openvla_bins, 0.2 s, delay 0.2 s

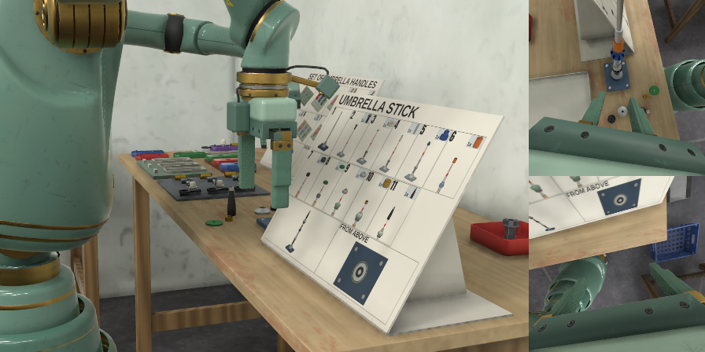R -3 16 900, -1 98 19, 36 19 -91, 110. L 24 -71 1366, 8 95 -32, -100 9 1, 41. Base. Camera 353, 1 -98 -19

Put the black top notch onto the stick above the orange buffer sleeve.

128 128 128 128 128 128 255 128 140 141 147 150 129 95 128 128 128
